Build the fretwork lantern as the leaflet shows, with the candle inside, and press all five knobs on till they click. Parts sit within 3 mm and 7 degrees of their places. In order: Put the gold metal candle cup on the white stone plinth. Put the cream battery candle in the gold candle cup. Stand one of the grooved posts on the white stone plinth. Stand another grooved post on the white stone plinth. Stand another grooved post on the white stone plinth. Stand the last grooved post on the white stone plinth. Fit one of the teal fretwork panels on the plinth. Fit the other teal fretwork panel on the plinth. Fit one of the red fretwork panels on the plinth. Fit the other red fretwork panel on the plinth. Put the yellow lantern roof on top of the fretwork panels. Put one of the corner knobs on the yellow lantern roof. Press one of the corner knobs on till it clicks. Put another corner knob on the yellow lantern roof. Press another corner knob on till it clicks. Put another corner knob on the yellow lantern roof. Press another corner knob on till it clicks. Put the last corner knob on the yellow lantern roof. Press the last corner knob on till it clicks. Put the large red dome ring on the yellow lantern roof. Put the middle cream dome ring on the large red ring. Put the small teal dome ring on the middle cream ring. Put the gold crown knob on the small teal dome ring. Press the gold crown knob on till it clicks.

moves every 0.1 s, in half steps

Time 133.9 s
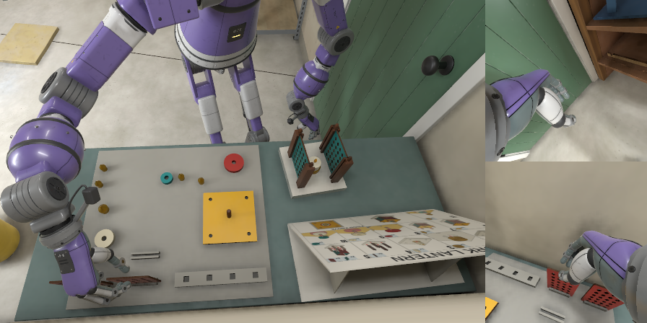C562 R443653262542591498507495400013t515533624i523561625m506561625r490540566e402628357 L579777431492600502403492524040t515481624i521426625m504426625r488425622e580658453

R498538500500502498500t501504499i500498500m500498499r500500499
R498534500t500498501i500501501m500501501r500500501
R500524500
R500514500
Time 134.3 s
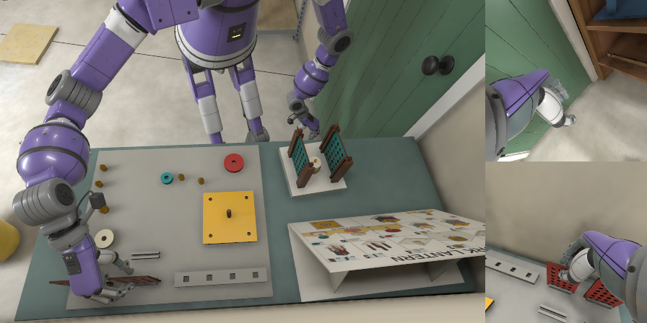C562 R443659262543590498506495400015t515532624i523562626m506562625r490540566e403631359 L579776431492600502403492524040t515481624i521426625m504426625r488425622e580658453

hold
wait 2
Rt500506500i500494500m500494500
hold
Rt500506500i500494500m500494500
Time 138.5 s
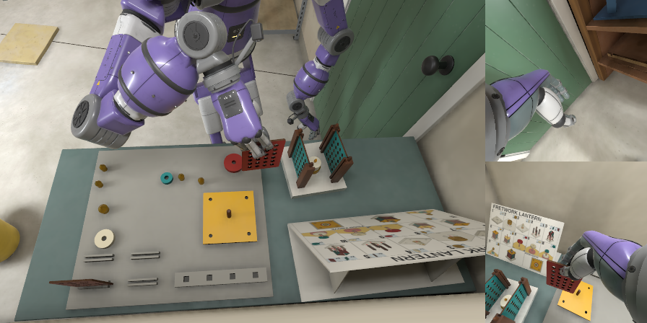C562 R514617322543590500514493401000t515540624i523553626m505553625r490543556e431620333 L579776431492600502403492524040t515481624i521426625m504426625r488425622e580658453

R583472570502496500500e592428452
R581476570e594424461
R583480572500496500500e600418470
R583486570e601418483
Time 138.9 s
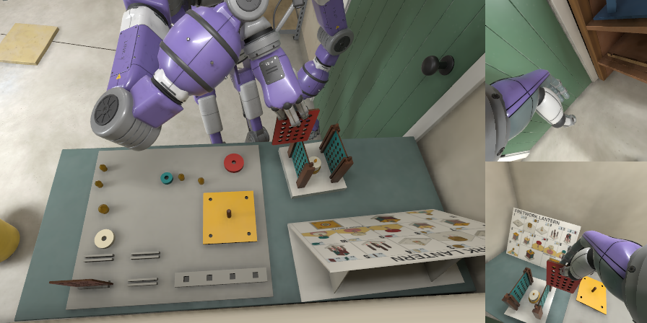C562 R532612337543590501516494401000t515540624i523553626m505553625r490543556e452604324 L579777431492600502403492524040t515481624i521426625m504426625r488425622e580658453

R583498570e597422494
R578510568502496500500e591424507
R566534558e571444509
R549550541e549468509
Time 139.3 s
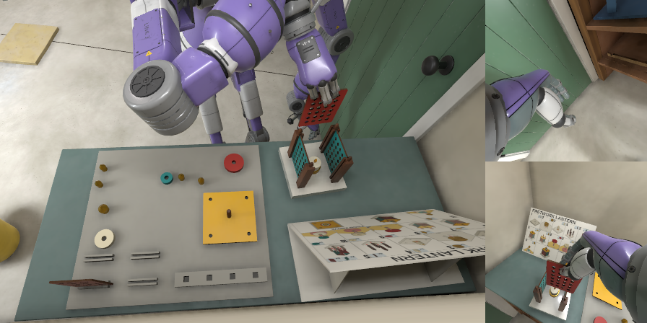C562 R548615351542591502517494402000t515540624i523553626m505553625r490543556e470589324 L579777431492600502403492524040t515481624i521426625m504426625r488425622e580658453

R527550523500498498500e523480506
R510540508e505480503
R502526502e498484500
R500512500e498486500
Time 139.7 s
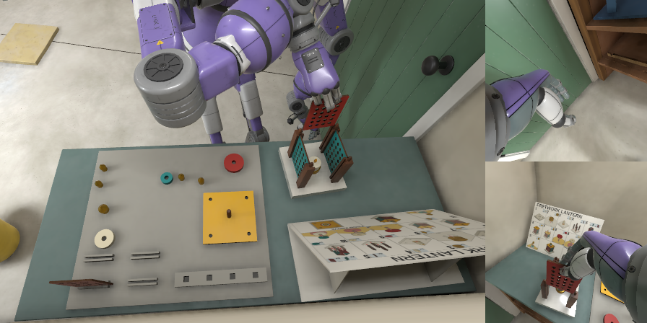C562 R552623354543590502518494402000t515540624i523553626m505553625r490543556e474585325 L578777431492600502403492524040t515481624i521426625m504426625r488425622e580658453

Re498492500
R500502500
hold
hold
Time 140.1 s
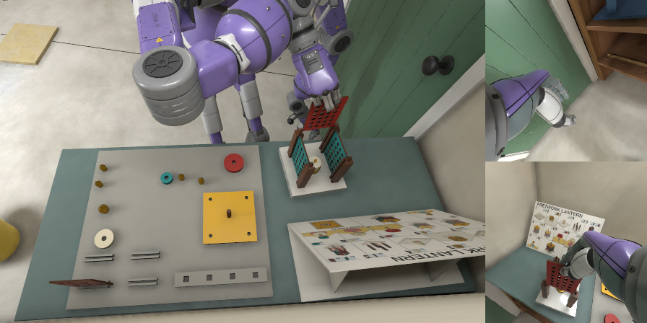C562 R552624354543590502518494402000t515540624i523553626m505553625r490543556e473584325 L579777431492600502403492524040t515481624i521426625m504426625r488425622e580658453

hold
R499500496
R499504494
R499506494
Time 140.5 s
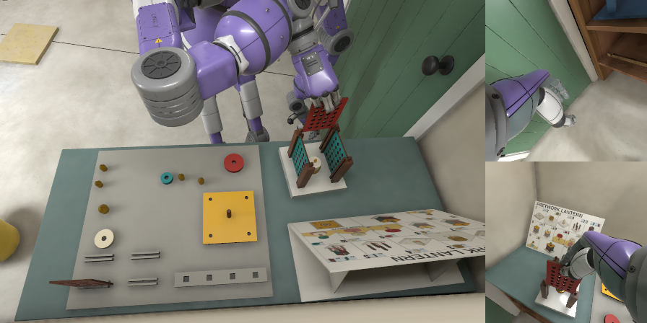C562 R552625353543590502518494402000t515540624i523553626m505553625r490543556e473584325 L579777431492600502403492524040t515481624i521426625m504426625r488425622e580658453

R500506498
R500504500
R500506500
R500508500t502520492m500492496
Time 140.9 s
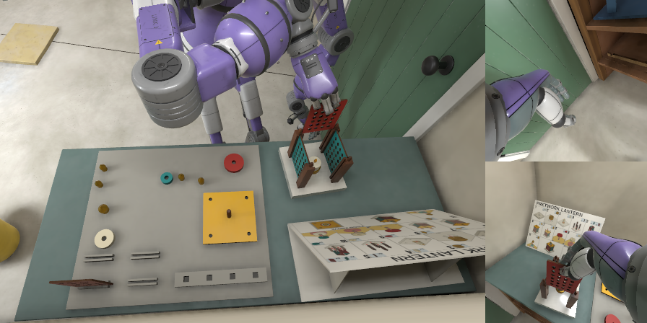C562 R552626353543590502518494402000t515540624i523553626m505553625r490543556e473585325 L579777431492600502403492524040t515481624i521426625m504426625r488425622e580658453

R500508500
R500510500
R500510500
hold
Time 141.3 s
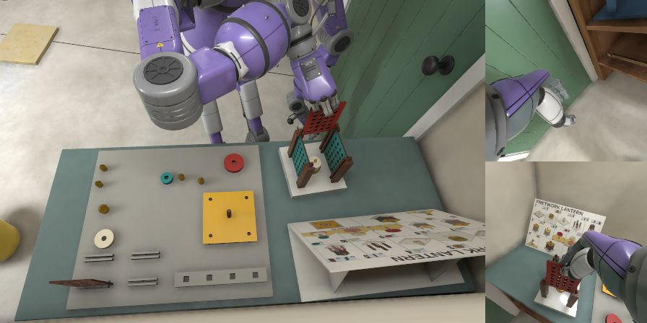C562 R552628353543590502518494402000t515540624i523553626m506553625r490543556e473587325 L579777431492600502403492524040t515481624i521426625m504426625r488425622e580658453

hold
hold
R500514502
R500528502
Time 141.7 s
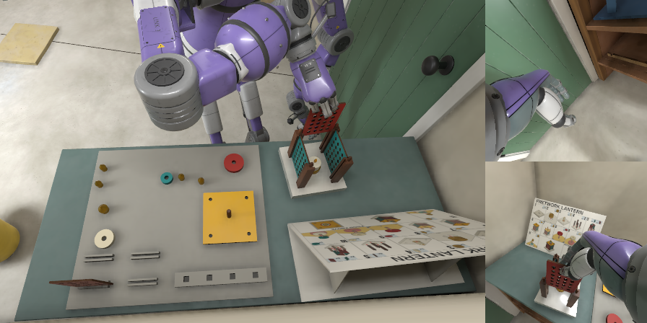C562 R552630353543590502518494402000t515540624i523553626m506553625r490543556e473587325 L579776431492600502403492524040t515481624i521426625m504426625r488425622e580658453

R500542502498502502500
R500550502e511522502
R502558502498502502500e511526502
R502562502498502502500e511532504
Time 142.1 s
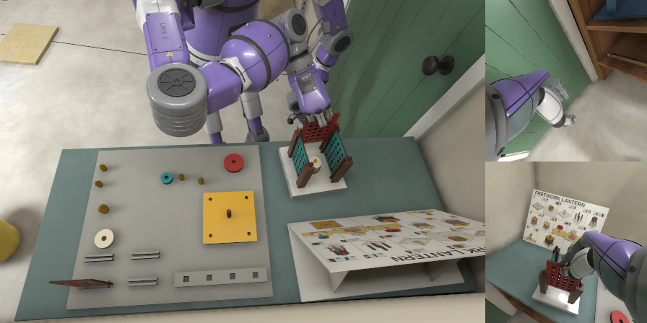C562 R552641354541591501517493402000t515540624i523553626m506553625r490543556e475593325 L578777431492600502403492524040t515481624i521426625m504426625r488425622e580658453

R502560502e509534504
R500554502e507530505
R500546500
R500538500
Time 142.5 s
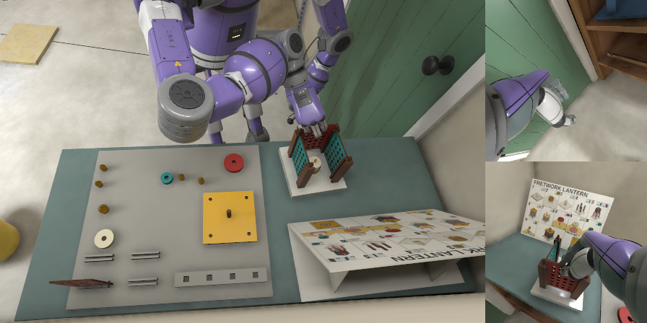C562 R552651354541591500517493402000t515540624i523553626m506553625r490543556e476599326 L578777431492600502403492524040t515481624i521426625m504426625r488425622e580658453

R500526500
R498520500
R500510500
hold
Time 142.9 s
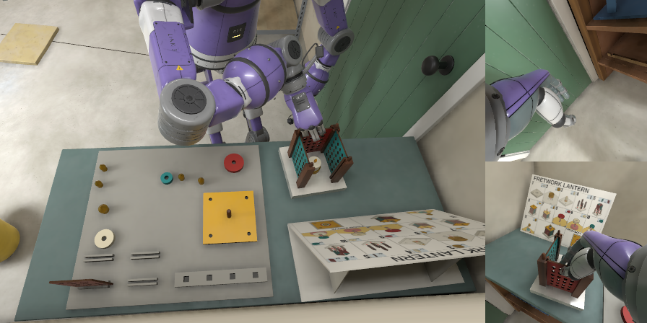C562 R552655354541591500517493402000t515540624i523553626m506553625r490543556e476602326 L579776431492600502403492524040t515481624i521426625m504426625r488425622e580658453

R500500500
hold
Rt501515495i498491497m500493497
Rt500505498i499497499m500498499
Rt500499500i500501500m500501500
Rt500499500i500501500
Rt500499500i500502500m500502500
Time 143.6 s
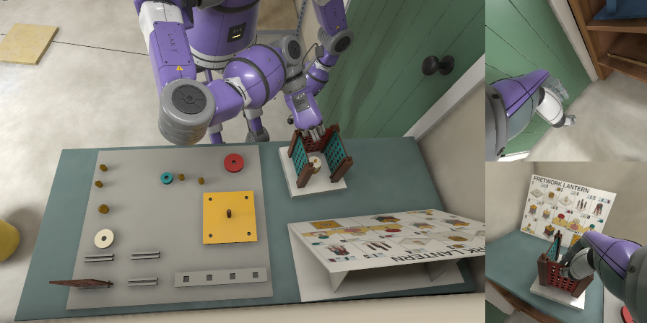C562 R552655354541591500517493402003t515537625i523555626m506555626r490543556e476602326 L579777431492600502403492524040t515481624i521426625m504426625r488425622e580658453

Rt500498500i500502500m500502500
Rt500495500i500506500m500506500r500499502
Rt500494500i500507500m500507500r500499505
Rr500499505
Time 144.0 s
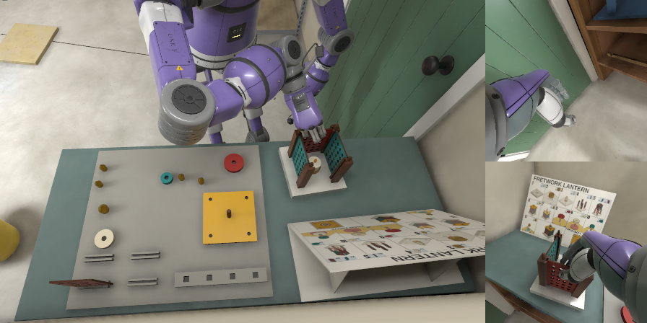C562 R552655354541591500517493402014t514532625i523561626m506561626r490542559e476602326 L579777431492600502403492524040t515481624i521426625m504426625r488425622e580658453

Rr500499506
Rr500499505
Rr500499504
hold
Rr500500501
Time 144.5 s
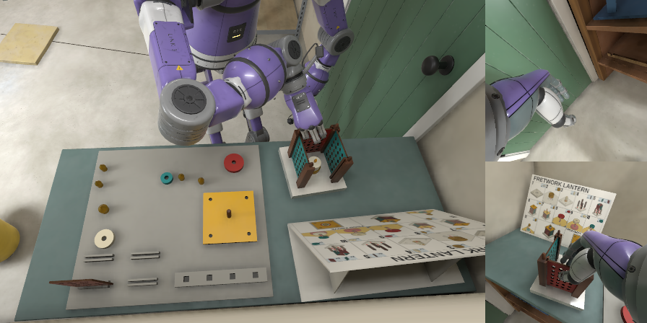C562 R552655354541591500517493402017t514531625i523563626m506563626r490540566e476602326 L579777431492600502403492524040t515481624i521426625m504426625r488425622e580658453

Rr500500501
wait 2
Re496518503
Re485556509
Re477586517
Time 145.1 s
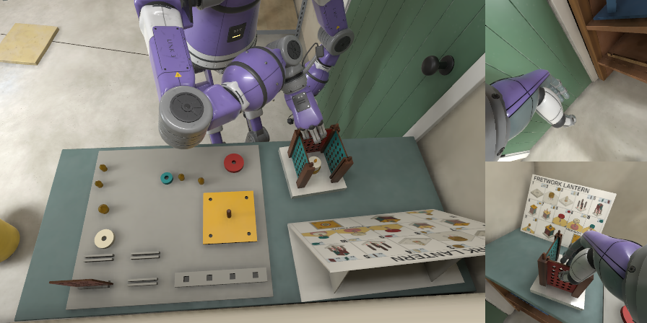C562 R552655354541591500517493402017t514531625i523563626m506563626r490540566e474607327 L579776431492600502403492524040t515481624i521426625m504426625r488425622e580658453

Re476596525
Re480596532
Re483592538
Re486586545
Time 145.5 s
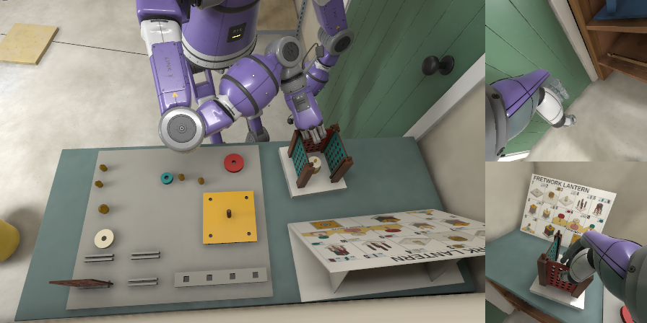C562 R552655354540591501517493402017t514531625i523563626m506563626r490540566e470627333 L578777431492600502403492524040t515481624i521426625m504426625r488425622e580658453

Re489582551
Re493580558
Re494578564
Re499572569
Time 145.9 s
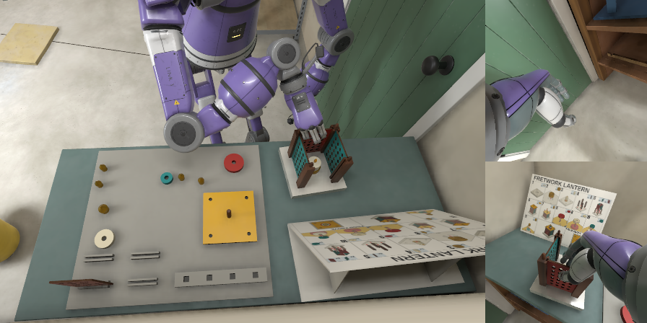C562 R552655354541591501517493402017t514531625i523563626m506563626r490540566e468643344 L579776431492600502403492524040t515481624i521426625m504426625r488425622e580658453

Re502568575
Re505562580
Re508556584
Re510546582
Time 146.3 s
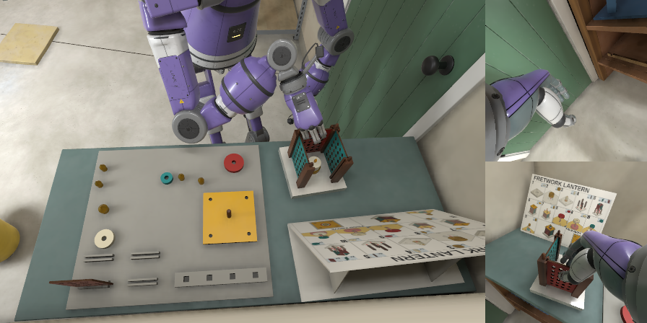C562 R552655354541591501517493402017t514531625i523563626m506563626r490540566e469656360 L579777431492600502403492524040t515481624i521426625m504426625r488425622e580658453

hold
hold
hold
R500474500
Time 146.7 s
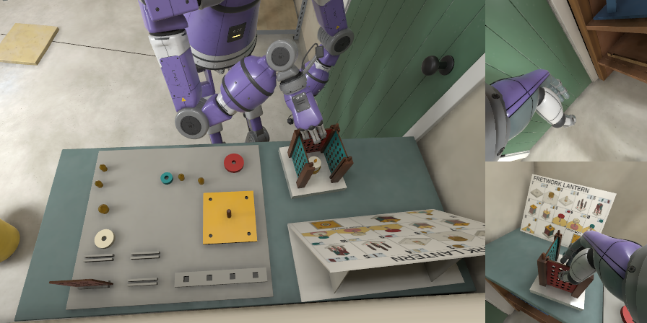C562 R552655354541591500517493402017t514531625i523563626m506563626r490540566e470659366 L579777431492600502403492524040t515481624i521426625m504426625r488425622e580658453

R497446496
R479438474500502500500
R457450445
R439466426500502500500e452482452
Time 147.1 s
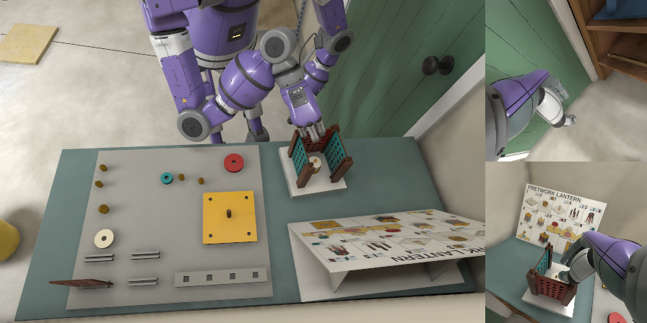C562 R546643346541591500516493402017t514531625i523563626m506563626r490540566e472656362 L579777431492600502403492524040t515481624i521426625m504426625r488425622e580658453

R427476418e426478443
R421484416500502500500e414482456
R421486418500502500500e413486474
R417490420e414488486
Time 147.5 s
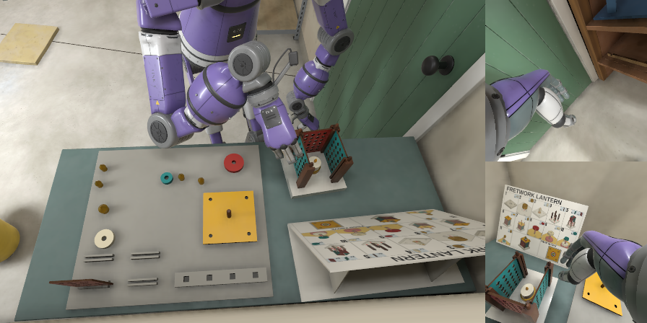C562 R530640329541591500515493401017t514531625i523563626m506563626r490540566e456653353 L579776431492600502403492524040t515481624i521426625m504426625r488425622e580658453

R413492421500502500500e411488493
R414494425500504500500e414486498
R412494425
R410498426500502500500
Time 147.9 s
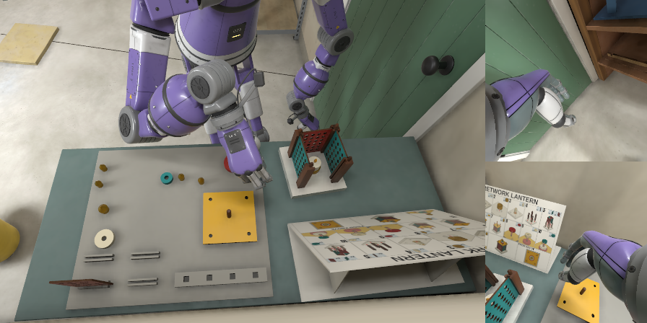C562 R512638313541591499513493401017t514531625i523563626m506563626r490540566e438649352 L579776431492600502403492524040t515481624i521426625m504426625r488425622e580658453

R408500426500502500500
R407500430500504498500
R405502433
R404504435500502500500
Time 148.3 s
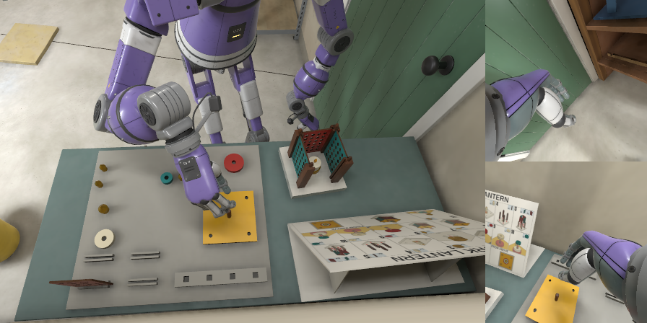C562 R492639299542591499512493401017t514531625i523563626m506563626r490540566e422646356 L579777431492600502403492524040t515481624i521426625m504426625r488425622e580658453

R404504435500502500500
R402506437500504500500
R403508441
R401508442
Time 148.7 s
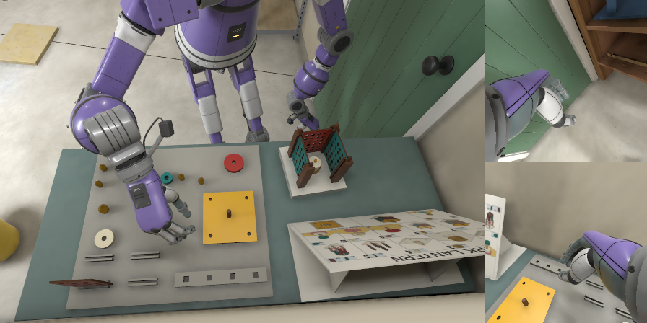C562 R471640286542591499510494401017t514531625i523563626m506563626r490540566e412642360 L579777431492600502403492524040t515481624i521426625m504426625r488425622e580658453

R399510442500502500500
R400512446500504500500
R398514448
R397514451
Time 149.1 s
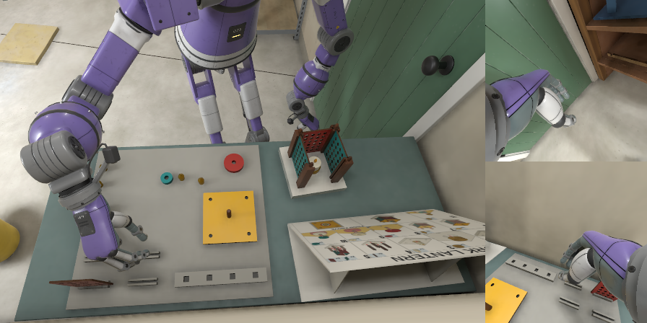C562 R450642275543590498509494401017t514531625i523563626m506563626r490540566e407638362 L579777431492600502403492524040t515481624i521426625m504426625r488425622e580658453

R395516453500504500500e489484494
R393518453
R398520459
R401518462500502502500
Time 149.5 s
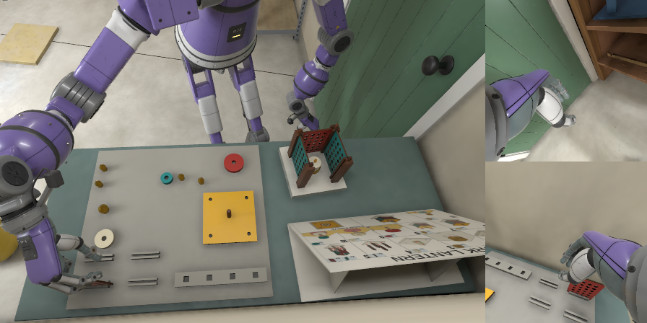C562 R428646266543590498507494400017t514531625i523563626m506563626r490540566e404633360 L579776431492600502403492524040t515481624i521426625m504426625r488425622e580658453

R413518470
R428516477500502500500
R448514484
R472508491
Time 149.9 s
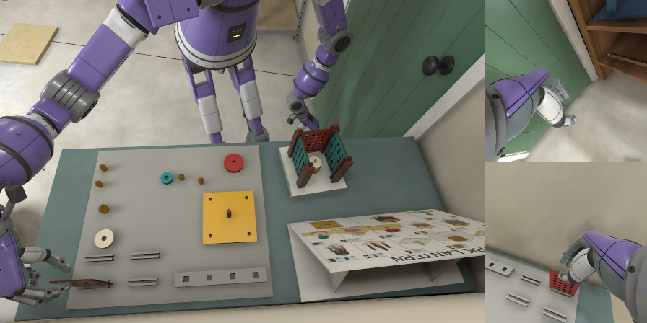C562 R415649261543590498507495400017t514531625i523563626m506563626r490540566e403628356 L579776431492600502403492524040t515481624i521426625m504426625r488425622e580658453

hold
hold
hold
R500516498
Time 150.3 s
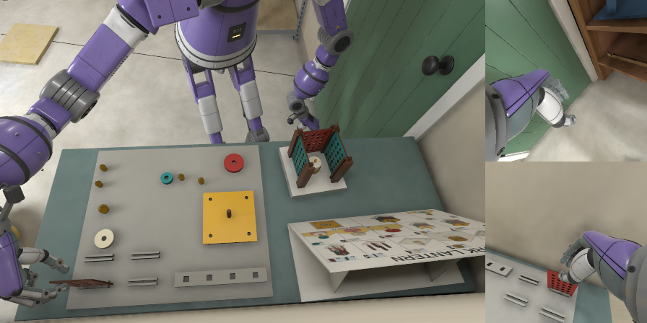C562 R414649261543590498506494400017t514531625i523563626m506563626r490540566e403628356 L579776431492600502403492524040t515481624i521426625m504426625r488425622e580658453

R500530498500502502500
R502540498
R502538498
R500532498
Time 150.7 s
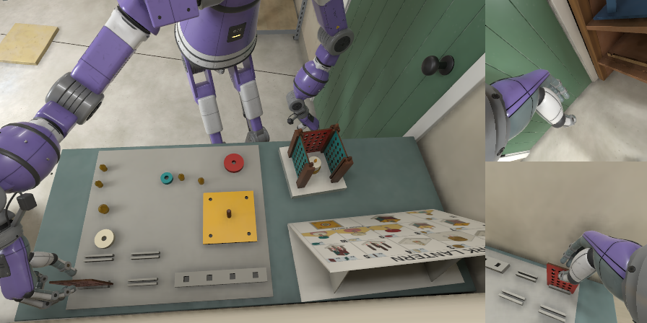C562 R414657261542591498506495400017t514531625i523563626m506563626r490540566e405630356 L579777431492600502403492524040t515481624i521426625m504426625r488425622e580658453

R500522500
R500512500
R500504500
hold
hold
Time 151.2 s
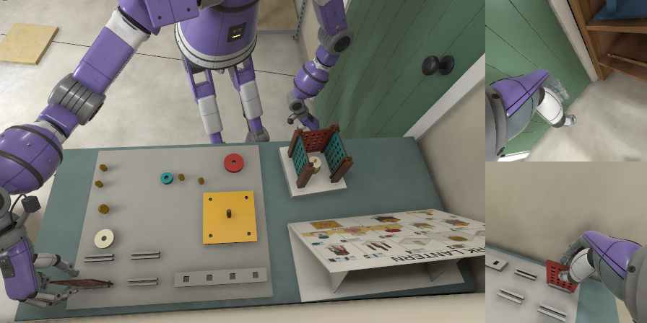C562 R414659260542591498506495400017t514531625i523563626m506563626r490540566e405631357 L579776431492600502403492524040t515481624i521426625m504426625r488425622e580658453

Rt501506500i500493500m500494500
hold
Rt500506500i500492499m500494499
Rt500505500i500492499m500494499
